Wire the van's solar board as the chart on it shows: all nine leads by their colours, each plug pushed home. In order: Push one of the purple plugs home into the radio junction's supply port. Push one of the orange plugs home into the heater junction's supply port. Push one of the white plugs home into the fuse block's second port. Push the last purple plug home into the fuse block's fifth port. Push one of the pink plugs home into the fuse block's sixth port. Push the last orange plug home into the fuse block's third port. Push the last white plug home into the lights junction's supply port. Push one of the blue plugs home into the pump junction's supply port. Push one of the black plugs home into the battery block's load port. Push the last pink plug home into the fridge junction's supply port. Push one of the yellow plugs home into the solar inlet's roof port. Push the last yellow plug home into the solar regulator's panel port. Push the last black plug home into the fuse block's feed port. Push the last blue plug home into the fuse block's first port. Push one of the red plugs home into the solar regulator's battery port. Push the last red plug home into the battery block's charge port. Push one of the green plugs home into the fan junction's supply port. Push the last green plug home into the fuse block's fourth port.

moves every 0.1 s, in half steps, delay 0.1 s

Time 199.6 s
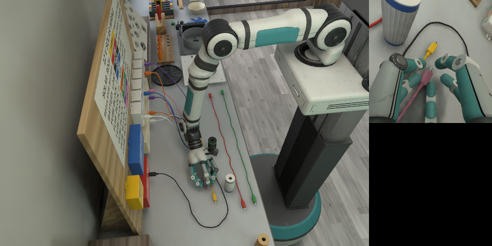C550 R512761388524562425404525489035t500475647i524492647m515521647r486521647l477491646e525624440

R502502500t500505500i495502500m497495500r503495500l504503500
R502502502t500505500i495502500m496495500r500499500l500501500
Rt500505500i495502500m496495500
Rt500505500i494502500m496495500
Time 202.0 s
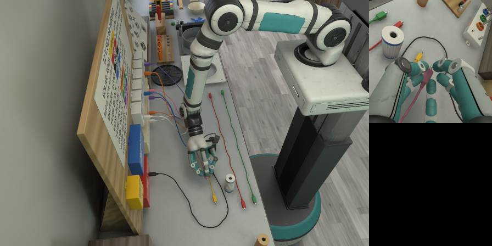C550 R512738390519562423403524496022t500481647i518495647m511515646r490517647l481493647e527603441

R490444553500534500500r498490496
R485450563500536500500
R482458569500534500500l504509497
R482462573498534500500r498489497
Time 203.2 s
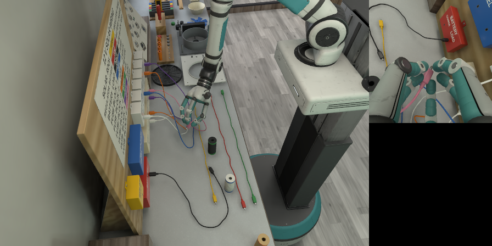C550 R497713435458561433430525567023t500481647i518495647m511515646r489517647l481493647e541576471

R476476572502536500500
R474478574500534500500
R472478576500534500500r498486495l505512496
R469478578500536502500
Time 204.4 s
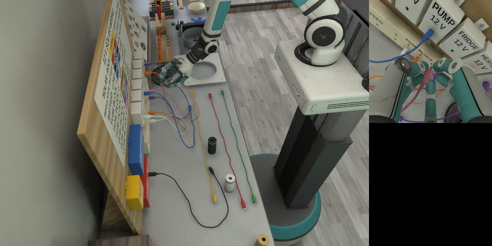C550 R470702486423561484500525597023t500481647i518495647m511515646r489517647l481493647e551568481

R456500516500518500500r498484493l506514494
R475500506500510500500
R494500499502504500500
Rr498484493l506514494
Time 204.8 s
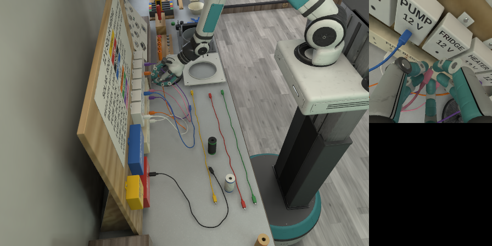C550 R462703489422562493511525596022t500481647i518495647m511515646r489516647l482493647e548570479

Rr498483493
Rl507514494
Rl507515495
R500498500
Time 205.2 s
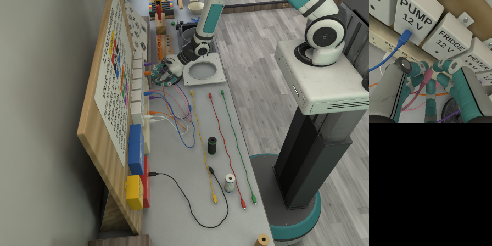C550 R462703489422562493511524596022t500481647i518495647m511515646r489516647l482493646e548570479

R490498499500496502500
R478498498500492502500l507515494
R474500498500494500500r497482493
R476500498l507516494
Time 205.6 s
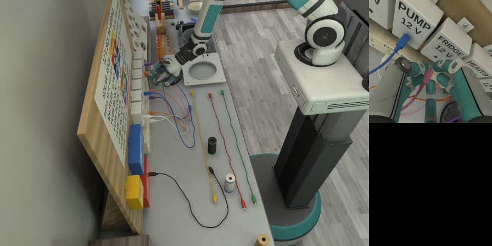C550 R458703489421561491508524597022t500481647i518495647m511515646r489516647l482493647e547571479

R480498496
R486496497
R490498499
R492498499r498481492l507516493
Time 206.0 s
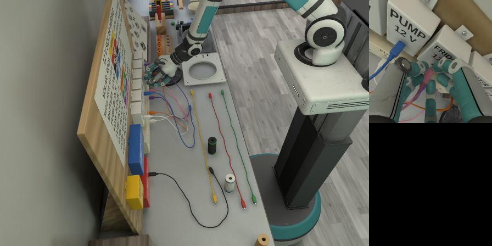C550 R454703488422561490507524597022t500481647i518495647m511515646r489517647l482493647e546573479

R494498499
R494496501
R494496501500500504500l507517493
R494498499499500508500r498481492
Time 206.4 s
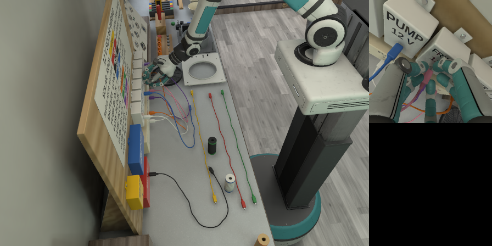C550 R453703488422561490507524597022t500481647i518495647m511515646r489516647l481493647e545573478

R496498500499502516500
R496498500496504526500r498480492
R496498502498504530500l509517494
R496498502498504528500l509517493
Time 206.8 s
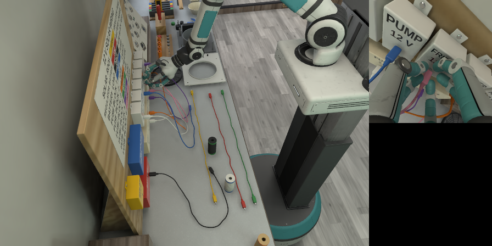C550 R453703488414550491506527596023t500481647i518495647m511515646r488517647l480493647e543576480

R494496500498504520500
Rr500480491
R492494501l511517492
Rr501479491l511518492
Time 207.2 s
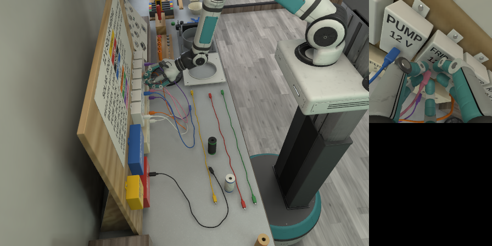C550 R453703488409542492505528596023t500481647i518495647m511515646r487516647l480493647e541581481

hold
Rr501479491l512518492
Rt500504500i496501500m499498501r501493497l504506498
R494496501t500502499i497501498m499498499r503495497l505503498
R496498502t500501499i497500498m499499499
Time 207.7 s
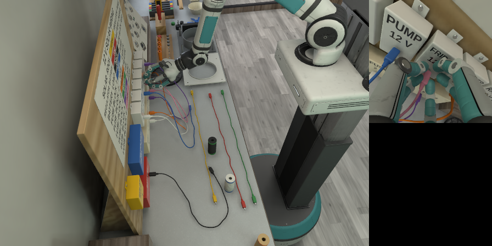C550 R453703488409542492505528596022t500482647i518495647m511515647r487516647l480493647e541581481

R502500500t500496500i503499499m502503499r499499499l500502498
R506498501t500491500i508497501m505507500r495503500l495501499
R512500501500500504500t500491500i510497501m506508501r494505500l493500500
R520504502500500504500r495505500l493500500
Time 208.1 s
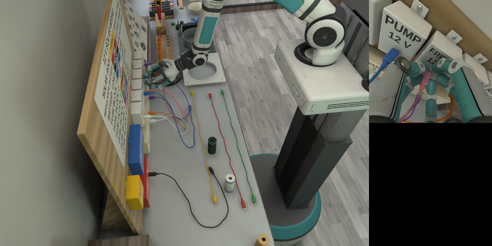C550 R452702488409541492505528596025t500479646i518494646m512516646r489518646l480492646e541581481

R528510502500500504500r496504500
R528512502499500506500t500504500i496501500m498497500r502497500l503501500
R522514500499500510500t500508500i492502500m495494500r505493500l509503500
R516514499499500508500t500510500i489503500m493491500r507491500l511503500
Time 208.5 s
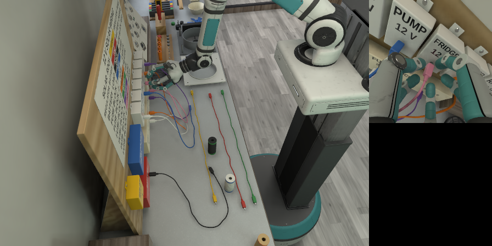C550 R457705489408537492504529596037t500474646i524492646m516522647r484522646l474492647e541583483

R508510501t500511500i490503500m493490500r507491500l512504500
R504506500t500502499i497501498m498497498r502497498l504501498
R502504500t500505498i492503496m495493496r505493496l509503496
R500500500t500501500i498501500m499498500r501498500l502501500
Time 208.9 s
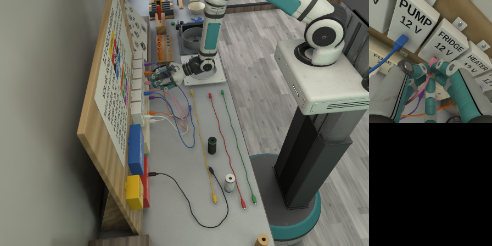C550 R459707489406534492503529596014t500486646i514495646m509512647r491513646l486496647e539587485

R498496500t500499501i501500501m500500501r499500501l500500501
R494492499t500502499i497501498m498497498r502497498l504501498
R488492499t500500501i501500501m500500501r500501501l500500501
R484494499t500499500i501500500m500500501r500501500l500500501
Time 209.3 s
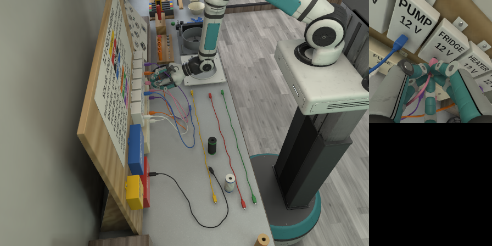C550 R458707489406534492503529596011t500486646i512496645m507510646r492511645l488496646e539587484

R482496498t500502499i497501499m498497499r502497499l504501498
R480496498t500504497i494502496m497494496r504494496l507502495
R478494500t500506497i493502496m496492495r505494496l509502495
R478494500t500506497i493502496m496492495r505493495l510503495
